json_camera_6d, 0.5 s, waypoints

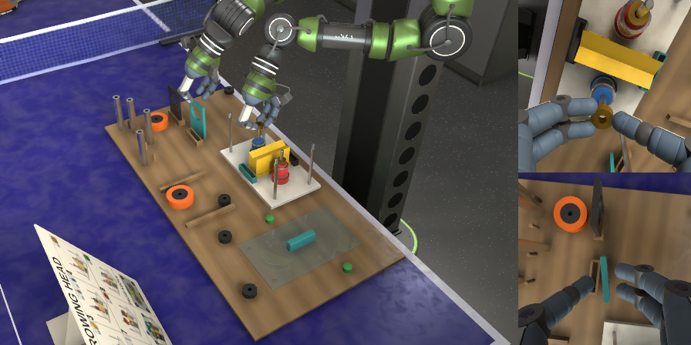R -157 -193 1376, -22 58 79, 72 -45 53, 21, tips 0 -19 145, 12 19 146, -12 18 146. L -1 -107 1315, -1 75 67, -66 49 -56, 13, tips 0 15 128, 12 -15 130, -12 -15 130. Base. Camera 901, 2 -75 -66
{"right": {"position": [-0.157, -0.193, 1.376], "rotation": [-0.657, -0.685, 0.315, 0.720, -0.447, 0.531], "gripper": 0.021, "thumb": [0.000, -0.019, 0.145], "index": [0.012, 0.019, 0.146], "middle": [-0.012, 0.018, 0.146]}, "left": {"position": [-0.001, -0.107, 1.315], "rotation": [0.748, 0.450, -0.488, -0.664, 0.491, -0.564], "gripper": 0.013, "thumb": [0.000, 0.015, 0.128], "index": [0.012, -0.015, 0.130], "middle": [-0.012, -0.015, 0.130]}, "base": [0.000, 0.000, 0.000]}

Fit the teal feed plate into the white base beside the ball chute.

{"right": {"position": [-0.157, -0.177, 1.390], "rotation": [-0.657, -0.684, 0.316, 0.720, -0.446, 0.532], "gripper": 0.008, "thumb": [0.000, -0.012, 0.145], "index": [0.012, 0.013, 0.146], "middle": [-0.012, 0.012, 0.146]}, "left": {"position": [-0.001, -0.102, 1.320], "rotation": [0.748, 0.449, -0.489, -0.664, 0.497, -0.558], "gripper": 0.010, "thumb": [0.000, 0.013, 0.127], "index": [0.012, -0.013, 0.129], "middle": [-0.012, -0.013, 0.130]}, "base": [0.000, 0.000, 0.000]}
